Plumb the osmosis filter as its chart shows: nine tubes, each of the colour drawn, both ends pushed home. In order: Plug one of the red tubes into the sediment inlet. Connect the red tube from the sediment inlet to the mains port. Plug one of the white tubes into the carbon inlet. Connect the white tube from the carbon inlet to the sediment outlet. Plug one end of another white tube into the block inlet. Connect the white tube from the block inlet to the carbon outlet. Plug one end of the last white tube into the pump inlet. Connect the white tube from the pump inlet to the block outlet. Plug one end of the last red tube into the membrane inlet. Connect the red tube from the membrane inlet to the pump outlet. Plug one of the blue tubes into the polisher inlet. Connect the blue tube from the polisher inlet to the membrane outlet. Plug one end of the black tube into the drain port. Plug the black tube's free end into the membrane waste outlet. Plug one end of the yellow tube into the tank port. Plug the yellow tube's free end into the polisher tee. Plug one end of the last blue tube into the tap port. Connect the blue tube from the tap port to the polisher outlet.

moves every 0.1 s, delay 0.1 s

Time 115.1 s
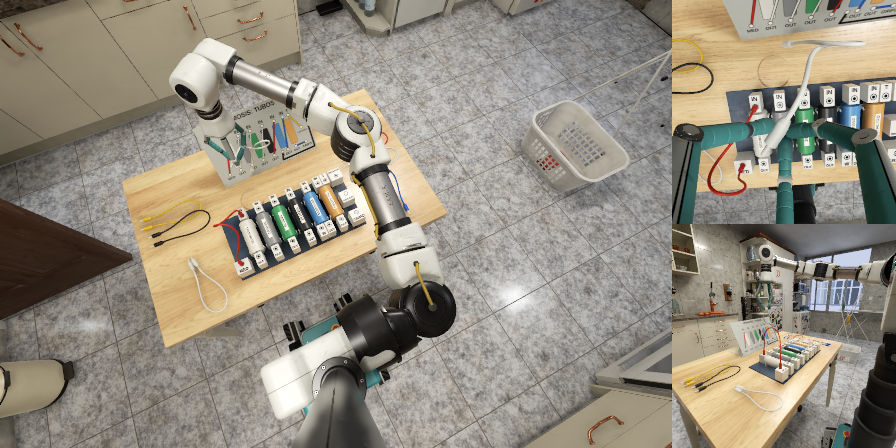C569 R425698377500600500599500484008t500483699i506505697m494505696e509639354

R507559498
R508559498
R509559498501500500500i498485496
R509557497502500500500
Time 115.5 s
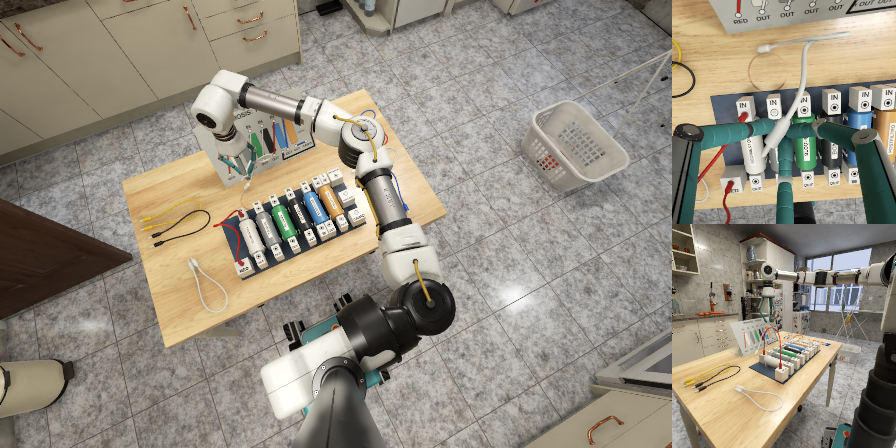C569 R427718377500600500599500484008t500483699i506505697m494505696e513649356

R508553496505499501500
R507548496508498501500
R505541494511497501500
R504537493514497500500
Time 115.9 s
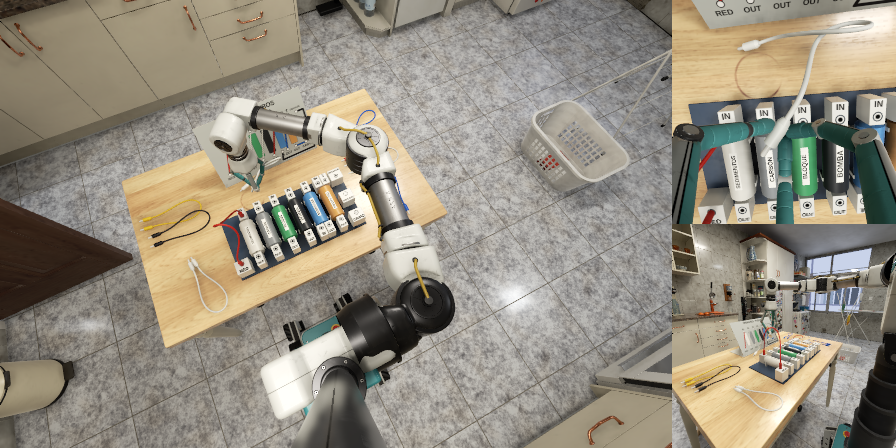C569 R430736377500600506599501485008t500483699i506505697m494505696e517658357

R501530491518497500500
R499525490521496499500
R497518489525495499500
R495513488528495499500e482491496
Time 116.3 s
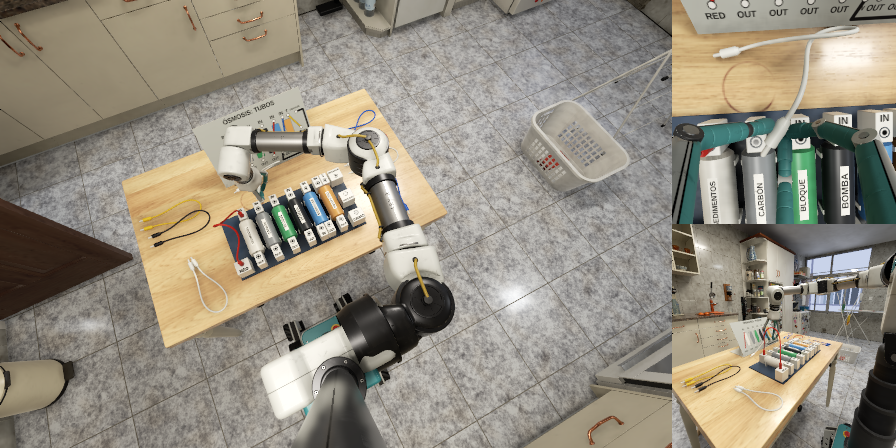C569 R430746376500596527599503489008t500483699i506505697m494505696e518660357

R494511488530494499500
R494509488530494499500
R494509489528495498500
R494508490526496498500
